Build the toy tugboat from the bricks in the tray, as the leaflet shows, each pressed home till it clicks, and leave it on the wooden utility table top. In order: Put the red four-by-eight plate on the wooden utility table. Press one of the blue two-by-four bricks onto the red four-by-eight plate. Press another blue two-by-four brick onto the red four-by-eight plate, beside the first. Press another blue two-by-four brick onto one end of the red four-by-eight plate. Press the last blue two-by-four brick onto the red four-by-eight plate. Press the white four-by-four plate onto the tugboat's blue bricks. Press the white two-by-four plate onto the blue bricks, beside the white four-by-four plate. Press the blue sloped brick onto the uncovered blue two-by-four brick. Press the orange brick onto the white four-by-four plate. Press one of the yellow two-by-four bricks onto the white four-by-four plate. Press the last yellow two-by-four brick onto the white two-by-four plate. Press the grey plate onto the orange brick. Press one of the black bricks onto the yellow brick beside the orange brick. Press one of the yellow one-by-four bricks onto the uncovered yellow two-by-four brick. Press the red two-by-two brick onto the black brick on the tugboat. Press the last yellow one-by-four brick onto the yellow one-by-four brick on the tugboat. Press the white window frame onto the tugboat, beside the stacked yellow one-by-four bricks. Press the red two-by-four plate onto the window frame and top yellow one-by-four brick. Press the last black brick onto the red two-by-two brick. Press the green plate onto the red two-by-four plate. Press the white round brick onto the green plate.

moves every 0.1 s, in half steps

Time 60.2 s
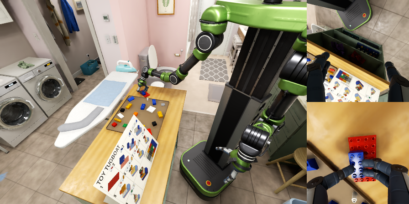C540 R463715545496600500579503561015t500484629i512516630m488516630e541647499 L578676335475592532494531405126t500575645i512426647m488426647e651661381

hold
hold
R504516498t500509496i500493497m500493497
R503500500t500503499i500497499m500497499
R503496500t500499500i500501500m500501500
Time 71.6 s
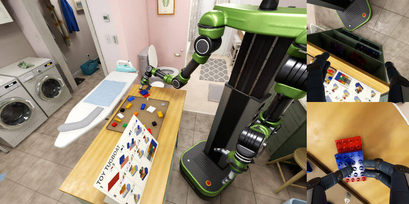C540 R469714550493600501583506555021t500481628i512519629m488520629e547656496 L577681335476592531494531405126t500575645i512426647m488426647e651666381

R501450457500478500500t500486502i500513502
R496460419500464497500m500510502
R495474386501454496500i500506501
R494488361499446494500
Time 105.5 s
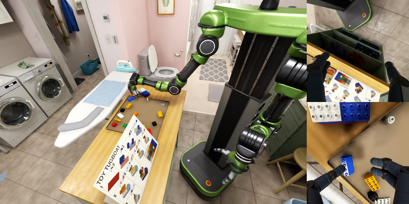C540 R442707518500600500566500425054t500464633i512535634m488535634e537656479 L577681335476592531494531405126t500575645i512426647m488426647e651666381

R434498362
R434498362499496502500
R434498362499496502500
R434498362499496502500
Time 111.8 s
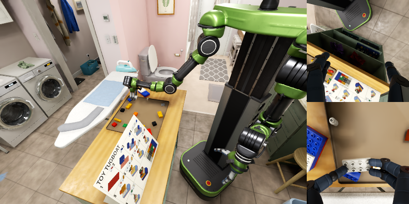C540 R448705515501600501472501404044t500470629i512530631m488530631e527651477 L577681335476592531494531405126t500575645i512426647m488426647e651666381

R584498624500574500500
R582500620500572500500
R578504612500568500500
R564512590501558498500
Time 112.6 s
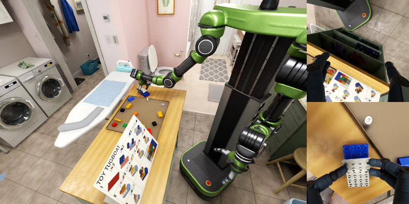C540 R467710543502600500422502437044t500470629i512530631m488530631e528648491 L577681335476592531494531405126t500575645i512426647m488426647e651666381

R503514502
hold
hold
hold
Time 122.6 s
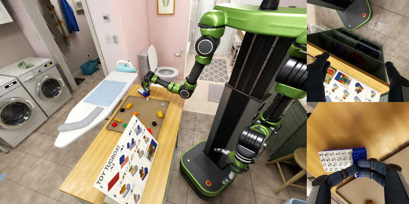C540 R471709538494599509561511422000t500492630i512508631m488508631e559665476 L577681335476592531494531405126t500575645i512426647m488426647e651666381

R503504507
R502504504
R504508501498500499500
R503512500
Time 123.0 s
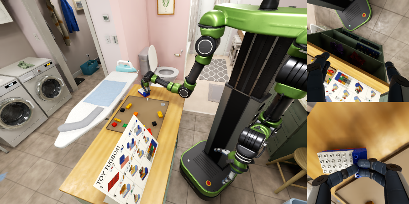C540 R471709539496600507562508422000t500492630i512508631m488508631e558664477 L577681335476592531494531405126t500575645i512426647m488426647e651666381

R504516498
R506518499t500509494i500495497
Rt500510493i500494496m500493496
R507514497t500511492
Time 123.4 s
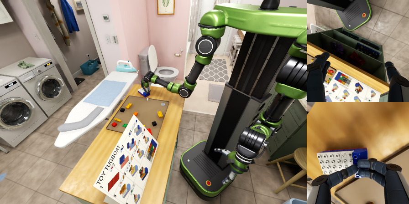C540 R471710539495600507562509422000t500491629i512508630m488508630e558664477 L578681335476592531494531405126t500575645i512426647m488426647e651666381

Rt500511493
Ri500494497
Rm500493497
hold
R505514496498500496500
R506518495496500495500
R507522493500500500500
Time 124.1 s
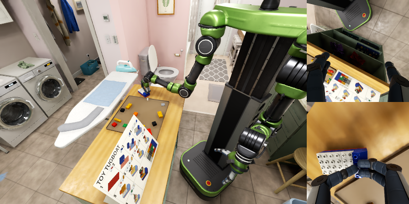C540 R471710539496600507562508422000t500491629i512508630m488508630e557664477 L578681335476592531494531405126t500575645i512426647m488426647e651666381

R510526490511500508500
R514530488521500515500
R515536486523500516500
R516538484518500513500
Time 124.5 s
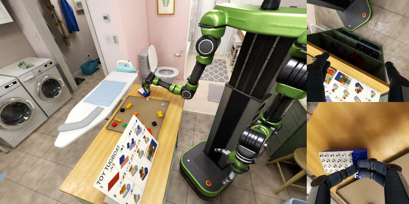C540 R471711539489598516561520423000t500491629i512507629m488507629e563666473 L578681335475592531494531405126t500575645i512426647m488426647e651666381

R515540486511500508500
hold
R511538491
hold
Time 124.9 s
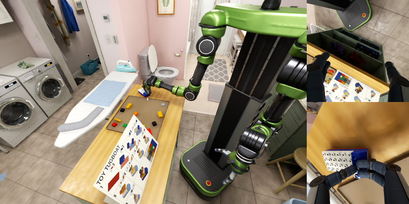C540 R472711538483596523560528425000t500489629i512506628m488506628e567667471 L578681335475592532494531405126t500575645i512426647m488426647e651666381

hold
R502518501488500489500t500507497i500498499m500497499
R495500507480500483500t500501500i500500501m500499500
R493494510477500481500t500498500i500502500m500502500
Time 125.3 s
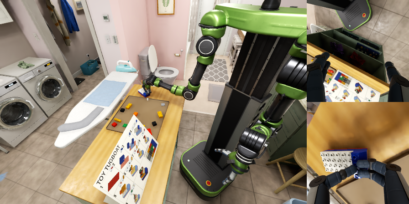C540 R472711538488598517561521423000t500489628i512506629m488506629e565666472 L578681335475592532494531405126t500575645i512426647m488426647e651666381

R494490508480500483500t500497500i500503500m500503500
R495480507t500495501i500504500m500504500
R500468497t500490501i500510501m500510501
R496464475497494498500t500484501i500518502m500518502
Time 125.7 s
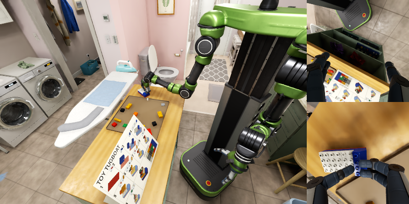C540 R471708539494599510562512422013t500482629i512513629m488512629e559665475 L577681335476592531494531405126t500575645i512426647m488426647e651666381

R488466445497486498500t500487501
R475478408497476498500t500492500i500512501m500512501
R467490381497470498500
R461498362497468498500
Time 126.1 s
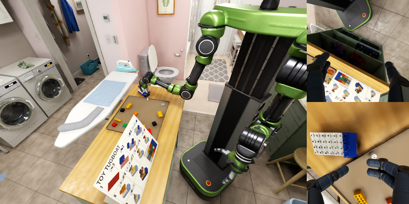C540 R467705524494600508571510430038t500472629i512527631m488527630e560665473 L577681335476592531494531405126t500575645i512426647m488426647e651666381

R460502353495466497500
R459502351495466497500
R461502352495466497500
R461504352495466497500
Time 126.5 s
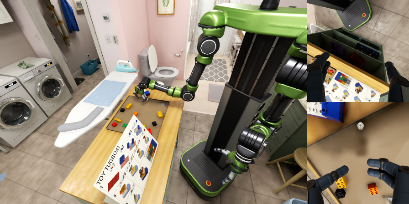C540 R460706500495600505583507445038t500472629i512527631m488527630e560666469 L577681335476592531494531405126t500575645i512426647m488426647e651666381

R460504353495466497500
R459504358495466497500
R462506367495468497500
R470514390497472498500
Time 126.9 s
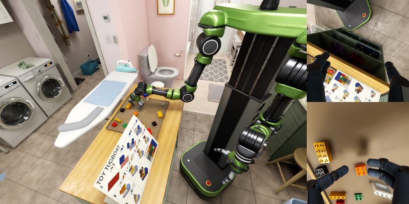C540 R453707477497600502592504461038t500472629i512527631m488527630e557665465 L577681335476592531494531405126t500575645i512426647m488426647e651666381

R479524419497478498500
R489530453
R496532478
R502524494
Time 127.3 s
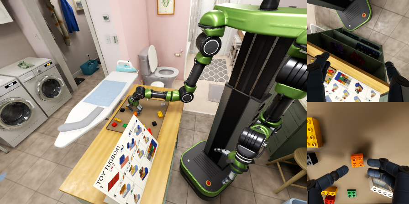C540 R451711469498600501595503468038t500472629i512527631m488527630e555665464 L577681335476592531494531405126t500575645i512426647m488426647e651666381

hold
hold
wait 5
R502500501
hold
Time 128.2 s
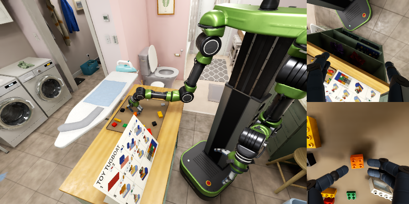C540 R451713469497600501595503468038t500472629i512527631m488527630e555665464 L577681335476592531494531405126t500575645i512426647m488426647e651666381

hold
R500498500
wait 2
R504506501t500505500i500495500m500495500
R504514501
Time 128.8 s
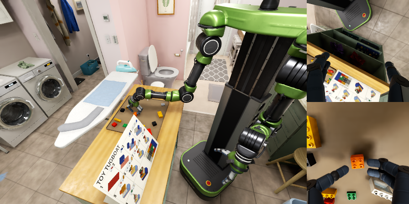C540 R451713469497600501595503468035t500474629i512526631m488525630e555665464 L577681335476592531494531405126t500575645i512426647m488426647e651666381

R504518501i500495500m500495500
R502514501t500505500i500495500m500495500
Rt500505500i500495500m500495500
Rt500505500i500495500m500495500
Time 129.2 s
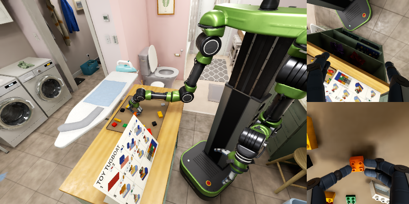C540 R451716469497600501595503468023t500480629i512520630m488519630e555665464 L577681335476592531494531405126t500575645i512426647m488426647e651666381

Rt500505500i500495500m500495500
Rt500505500i500495500m500495500
Rt500505500i500495500m500495500
R503496500t500505500i500495500m500495500
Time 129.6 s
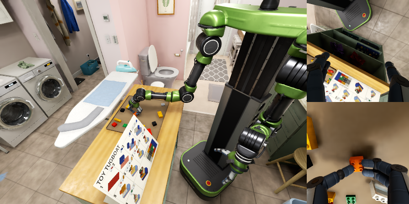C540 R451716469497600501595503468015t500484630i512516631m488515631e555665464 L577681335476592531494531405126t500575645i512426647m488426647e651666381

R503486500t500502499i500499499m500499499
R503474500t500506496i500496497m500496497
R502464501t500510493i500493496m500493496
R502460501t500511493i500492496m500492496
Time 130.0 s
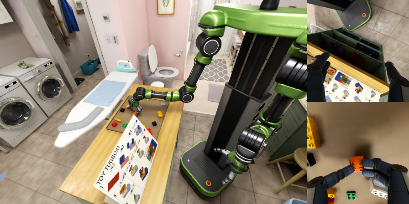C540 R451712469497600501595503468014t500484630i512516631m488516631e555665464 L577681335476592531494531405126t500575645i512426647m488426647e651666381

R502470501t500509494
Rt500508495i500494497m500494497
hold
hold
hold
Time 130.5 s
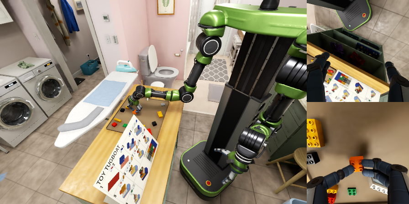C540 R451709469497600501595503468015t500484630i512516631m488516631e555665464 L577681335476592531494531405126t500575645i512426647m488426647e651666381

R504478512500504500500
R505458531500510500500
R507450566500516500500
R510460600500522500500
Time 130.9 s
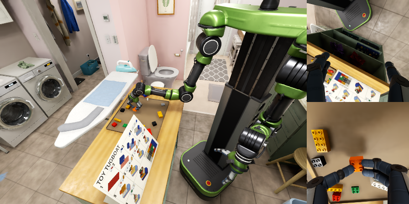C540 R451704475497600501593503463015t500484630i512516631m488516631e554664465 L577681335476592531494531405126t500575645i512426647m488426647e651666381

R513478627500524500500
R515490638500526500500
R515496641500526500500
R513498640502526501500
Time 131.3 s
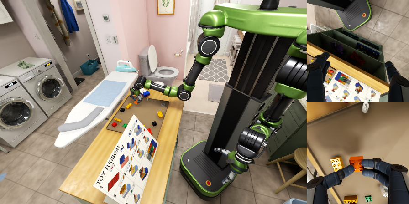C540 R453702497498600501587502450015t500484629i512516631m488516631e553664469 L577681335476592531494531405126t500575645i512426647m488426647e651666381

R513498640502528501500
R515498641502528501500
R515496641502528501500i500493497m500493497
R515496641500528500500i500494497
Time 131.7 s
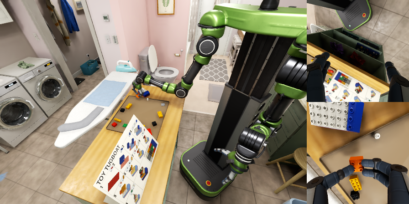C540 R455702520497600501578503437015t500484630i512516631m488516631e549662475 L577681335476592531494531405126t500575645i512426647m488426647e651666381

R515496641502528501500t500509495i500493497
R515498641500526500500t500508495
R514498635503524500500i500494497
R513500627502522501500
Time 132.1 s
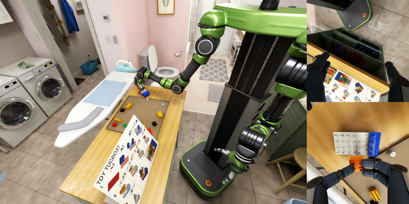C540 R457702543498600501568502427015t500484629i512516631m488516631e544659484 L577681335476592531494531405126t500575645i512426647m488426647e651666381

R512506604502518501500t500509495i500493497
R510514579502514501500t500510494i500492496m500492496
R508520547t500509495i500493497m500493497
R507522522t500508496i500494497
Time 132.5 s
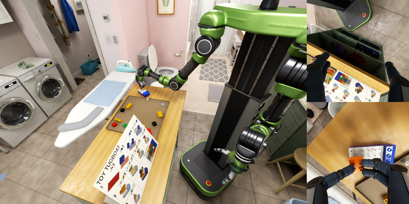C540 R458705555498600502562503422015t500484629i512516631m488516631e541656490 L577681335476592531494531405126t500575645i512426647m488426647e651666381

R505518506
R503512500
hold
hold
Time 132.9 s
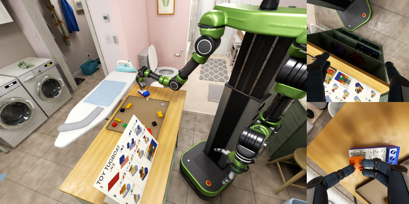C540 R458707556498600502562503422015t500484630i512515631m488516631e541656491 L577681335476592531494531405126t500575645i512426647m488426647e651666381

hold
R503498500
hold
hold
hold
hold
R504498498
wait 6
R499498502499502502500
R497500505
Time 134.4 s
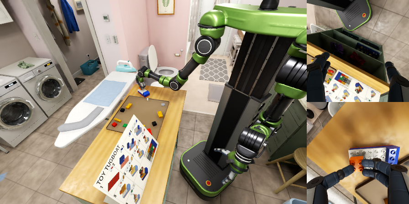C540 R458707556498600502562503422015t500484630i512515631m488516631e541656491 L577681335476592531494531405126t500575645i512426647m488426647e651666381

R495502507
R499504504
R502508501500502500500
R503512500t500508495
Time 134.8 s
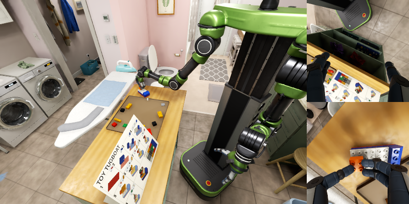C540 R457708556497600502561503421015t500484630i512515631m488516631e540655491 L577681335476592531494531405126t500575645i512426647m488426647e651666381

R504516498
R504520498t500509495i500493497
R504518498t500510494m500492496
R504518498t500511494i500492497
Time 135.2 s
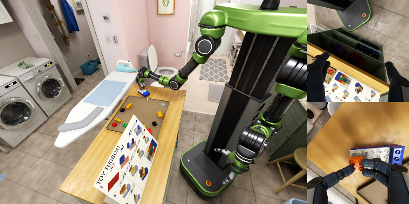C540 R457709556497600502561504421015t500484629i512515630m488515630e540655491 L578681335476592531494531405126t500575645i512426647m488426647e651666381

hold
R504518498
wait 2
R503508500t500506497i500496498m500496498
R503500500t500500501i500499500m500499500
R503498500t500498500i500501500m500502500
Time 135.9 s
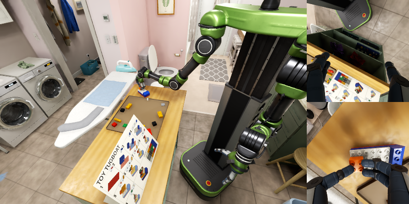C540 R457709556497600502561504421015t500484629i512515630m488515630e540655491 L578681335476592531494531405126t500575645i512426647m488426647e651666381

R503494500t500497500i500503500m500503500
R503482500t500495500i500505500m500505500
R501472496500498500500t500491500i500509500m500508500
R493470475500494500500t500490500i500510500m500509500
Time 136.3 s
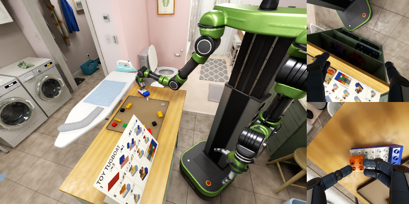C540 R457707556497600502561503421024t500479629i512520630m488520630e540655491 L577681335476592531494531405126t500575645i512426647m488426647e651666381

R482480450500488500500
R469492416500482500500
R458498394500476500500
R454502379500474500500
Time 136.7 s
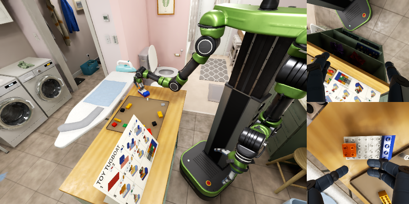C540 R453705546497600502567503426039t500471629i512527630m488527630e540656487 L577681335476592531494531405126t500575645i512426647m488426647e651666381

R450502374500472500500
R450502374500472500500
R451502372498470499500
R451502372498470499500
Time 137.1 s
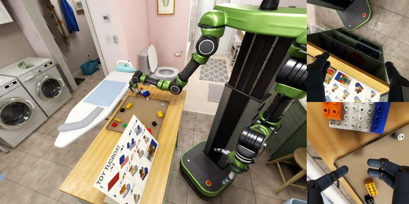C540 R444706525497600502578503438039t500471629i512528630m488527630e539657480 L577681335476592531494531405126t500575645i512426647m488426647e651666381

R450502374500472500500
R451502376500472500500
R455506384500474500500
R464512406500478500500
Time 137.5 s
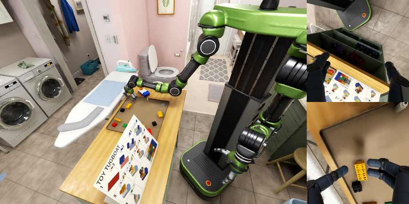C540 R436707505498600502587503451039t500471629i512528630m488527630e536657475 L577681335476592531494531405126t500575645i512426647m488426647e651666381

R476522431499484502500
R486528461499490502500
R494530481
R500522493
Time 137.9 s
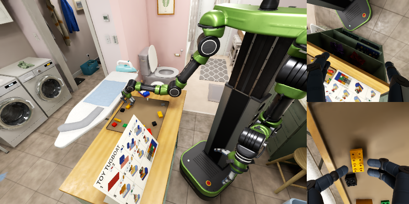C540 R432711496498600501591503458039t500471629i512528630m488527630e535657472 L577681335476592531494531405126t500575645i512426647m488426647e651666381

hold
R503502500
hold
hold
R503506500t500504500i500495500m500495500
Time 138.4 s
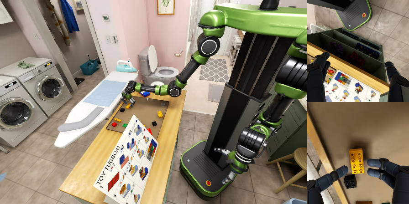C540 R432713496498600501591503458039t500471629i512527630m488527630e535657472 L577681335476592531494531405126t500575645i512426647m488426647e651666381

R503514500
R504516501t500504500
R504514501t500504500i500496500m500495500
R503506500t500504500i500496500m500496500
